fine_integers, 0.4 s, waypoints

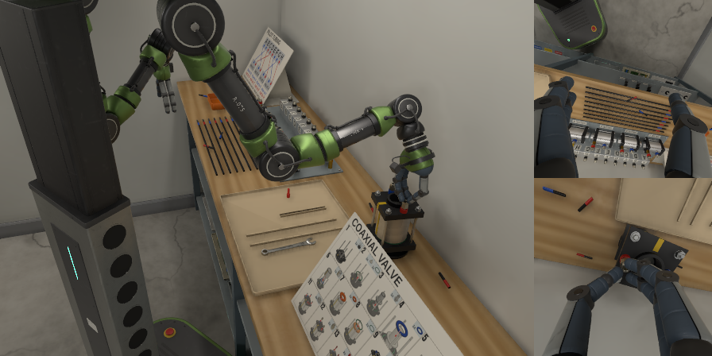R 484 -581 1077, 0 1 -100, 29 96 1, 2, tips 0 -9 146, 12 10 149, -12 11 149. L 414 319 1123, 0 0 -100, 42 91 0, 126, tips 0 75 145, 12 -74 147, -12 -74 147. Base. Camera -518 -900 1780, 65 52 -55, 63 -78 1
48449,-58133,107655,4530,31062,146,220,0,-871,14623,1151,1039,14855,-1151,1080,14896,41446,31862,112297,6797,30662,18,12610,0,7517,14544,1151,-7408,14653,-1151,-7408,14653,0,0,0

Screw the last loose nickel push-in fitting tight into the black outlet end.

48479,-57980,107866,-1490,31334,-35,0,0,-901,14524,1151,834,14575,-1151,787,14628,41381,31952,112283,6795,30660,8,12610,0,7519,14542,1151,-7410,14652,-1151,-7410,14652,4,-15,3
